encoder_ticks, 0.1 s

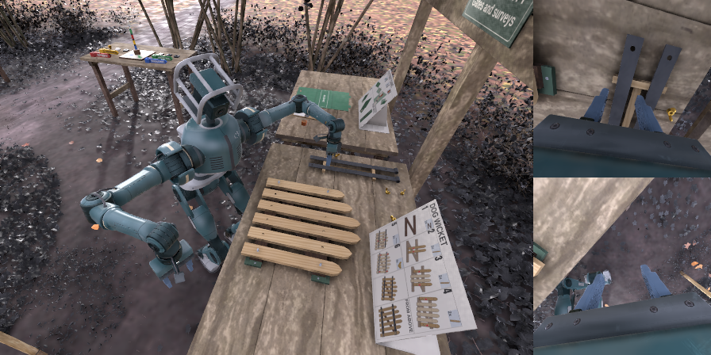R joints 127 73 -114 92 -79 101 19, 426 -448 141, 0 0 -100, -1 -100 0, 64. L joints 126 83 -120 104 -85 94 -130, 387 452 71, 0 0 -100, -50 87 0, 47. Torso joints 256. Base. Camera 876 -546 922, -50 54 -68, 72 70 2
3488,2879,752,3098,1145,3200,2260,64,3480,2995,680,3230,1084,3120,567,47,256,0,0,2048

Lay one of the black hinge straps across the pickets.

3488,2879,752,3098,1145,3200,2260,64,3443,2937,678,3125,1099,3084,511,47,256,0,0,2048
